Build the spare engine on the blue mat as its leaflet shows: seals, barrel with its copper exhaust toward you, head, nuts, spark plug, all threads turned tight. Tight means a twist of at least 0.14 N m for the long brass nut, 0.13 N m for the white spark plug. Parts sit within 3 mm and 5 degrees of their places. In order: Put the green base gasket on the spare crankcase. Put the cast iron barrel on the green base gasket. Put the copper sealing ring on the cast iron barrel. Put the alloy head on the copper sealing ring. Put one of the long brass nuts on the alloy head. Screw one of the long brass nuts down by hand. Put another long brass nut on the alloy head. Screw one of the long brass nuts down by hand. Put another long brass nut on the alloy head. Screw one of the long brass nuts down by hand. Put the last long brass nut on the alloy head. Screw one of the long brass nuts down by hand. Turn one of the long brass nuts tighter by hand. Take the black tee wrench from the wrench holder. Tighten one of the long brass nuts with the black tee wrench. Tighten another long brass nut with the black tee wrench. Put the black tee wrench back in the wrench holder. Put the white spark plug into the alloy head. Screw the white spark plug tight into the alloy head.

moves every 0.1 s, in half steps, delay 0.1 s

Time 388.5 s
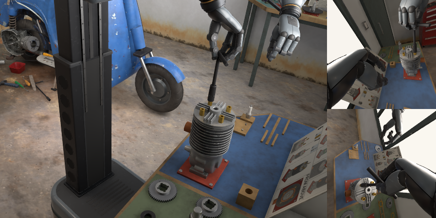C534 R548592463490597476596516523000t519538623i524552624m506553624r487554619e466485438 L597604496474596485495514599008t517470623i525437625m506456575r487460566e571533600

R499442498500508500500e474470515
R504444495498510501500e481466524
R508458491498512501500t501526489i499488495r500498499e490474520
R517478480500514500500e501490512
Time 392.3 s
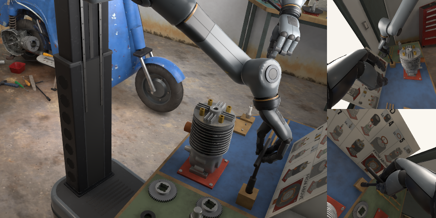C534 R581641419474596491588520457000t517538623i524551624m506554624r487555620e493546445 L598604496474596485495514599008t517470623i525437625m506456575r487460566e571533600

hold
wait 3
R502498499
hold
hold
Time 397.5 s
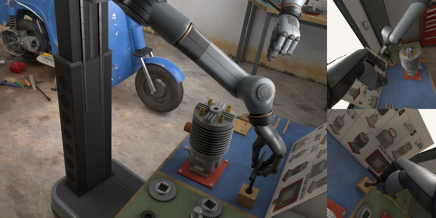C534 R582652419475596491588519457000t517538623i524552624m506553624r487555620e493561454 L597604496475596485495514599008t517470623i525437625m506456575r487460566e571533600

R500498500
hold
hold
hold
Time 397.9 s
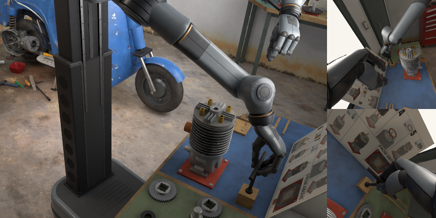C534 R582652419475596491588519457000t517538623i524552624m506553624r487555620e494561454 L597604496474596485495514599008t517470623i525437625m506456575r487460566e571533600

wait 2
R497500500
R497502500t498520492i499490496m500491496r500498500
Rt499507498i500497499m500497499r500499500
Rt500499500i500501500m500501500r500501500
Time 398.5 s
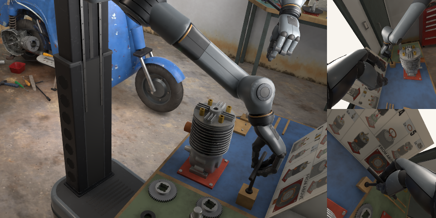C534 R581652419475596491588519457000t517538623i524551624m506554624r487555620e493561454 L597604496475596485495514599008t517470623i525437625m506456575r487460566e571533600

Rt500499500i500502500m500501500
Rt500499500i500503500m500502500r500502500
Rt500499499i500503500m500502499r500503500
Rt500495499i501508500m500507499r499506500
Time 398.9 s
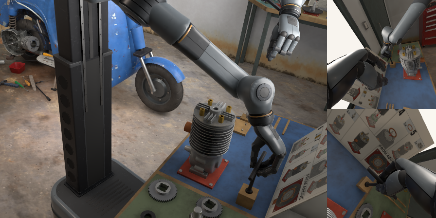C534 R581652419474596491588519457003t517535623i524553624m506556625r487557620e493561454 L597604496475596485495514599008t517470623i525437625m506456575r487460566e571533600

R500500500t499488499i501514500m500510499r499509500
Rt499488501i501514501m500513501r499510501
Rt500493501i501509501m500508501
Rt500499501i500503501m500503501
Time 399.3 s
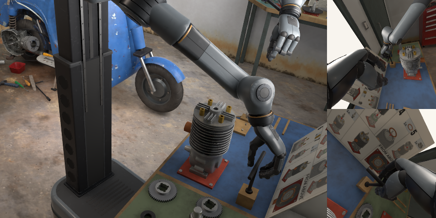C534 R581653419474596491588519457027t517524623i525568624m506568624r486567620e493561454 L597604496475596485495514599008t517470623i525437625m506456575r487460566e571533600

hold
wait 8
R500498500 L500502500
R502488499 L500510507502502499500
R502474499 L502524513502504496500t500501500i500499500
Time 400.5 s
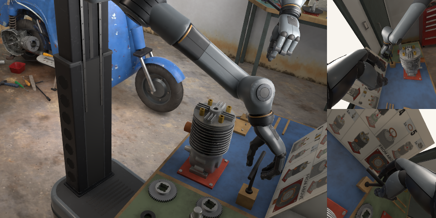C534 R581652419474596491588519457028t517524624i526569625m506569625r485569621e493560453 L598605496475596485495514599008t517470623i525437625m506456575r487460566e571534600

R500454500 L504542522501508494500
R500438500502502499500 L504558532501510492500t500502500i500498500
R496440498502506499500 L506566535503512490500
R492448496502508496500e491444464 L508570537504512489500t500502500i500498500
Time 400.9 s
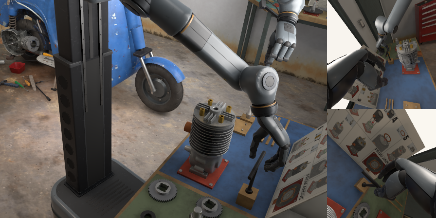C534 R581642419475596491588519456028t517524624i526569625m506569625r485569621e491548443 L599615502479597488502512599010t517472623i525435625m506456575r487460566e571538601

R477466490502510496500 L505568536504512489500i500499500
R457478480502512496500 L506568538504512489500t500502500i500499500
R433484470501516494500 L506570535503512490500i500499500
R413484460500520493500 L506568535503512490500t500502500i500498500e498526497
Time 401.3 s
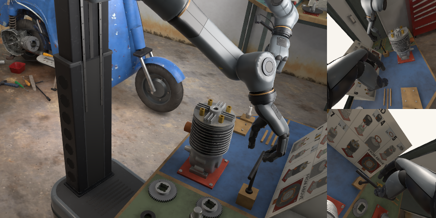C534 R575635416478597494584516449028t517524624i526569625m506569625r485569621e484536432 L601631510485599493512509599012t517474623i525434625m506456575r487460566e570544601

R400484457501520492500 L505568536504512489500e500524493
R398484457500520490500 L505566536503512488500t500502500i500498500e500526493
R396484455500522490500 L505570536504512489500
R396484455501522492500e410472460 L508568537504510489500i500499500
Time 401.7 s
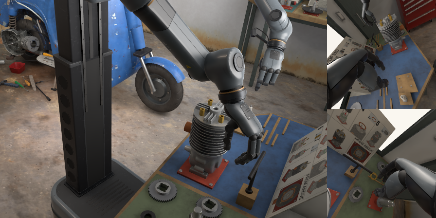C534 R553632407485599497576510436028t517524624i526569625m506569625r485569621e465528419 L602646518493600497522505597015t517476623i525432625m506456575r487460566e570551599

R396484455501522492500e409476468 L507560532503510490500t500501500
R396484455500522493500e404482475 L504550529502510493500
R395484454500522493500e401486482 L503536520502506493500
R395486454501522492500e403484490 L501522512
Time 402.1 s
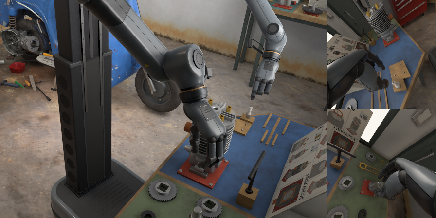C534 R531628397492600499565505424028t517524624i526569625m506569625r485569621e444523414 L604659525498600500530501596016t517476623i526431625m506456575r487460566e568556598

R403486458501522492500e410490497 L501510504500502497500
R414488465501518494500e407504502 L498502501
R430488470499514496500 L500498500500500500500
R444492475499512496500
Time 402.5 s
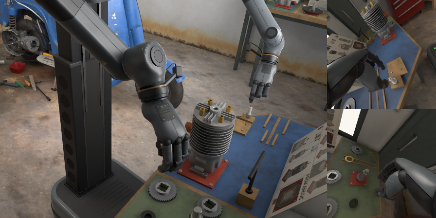C534 R510625389498600501553502415028t517524624i526569625m506569625r485569621e424523414 L604661526500600500531500595017t517477623i526431625m506456575r487460566e568557598

R464494482500508497500
R480498490500504500500
R491498494500502500500
R497500500
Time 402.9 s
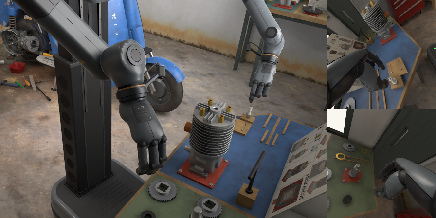C534 R503624386500600500549500413028t517524624i526569625m506569625r485569621e419522415 L604661526500600500530500595017t517477623i526431625m506456575r487460566e568557598

hold
hold
L501510502
L501522502500498500500
